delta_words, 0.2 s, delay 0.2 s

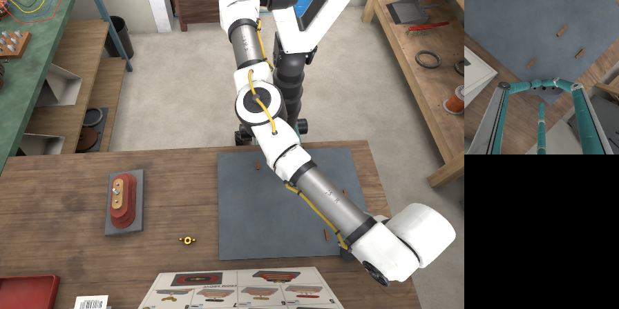R 291 759 172, 0 98 20, 95 -6 29, 33, tips 0 -6 199, 6 4 199, -48 28 199. Base. Camera 822, -3 87 49, 100 3 0

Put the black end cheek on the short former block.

R left 2 down 12 away 1 tipnear 1 close 1t500500500i500499500m500500500
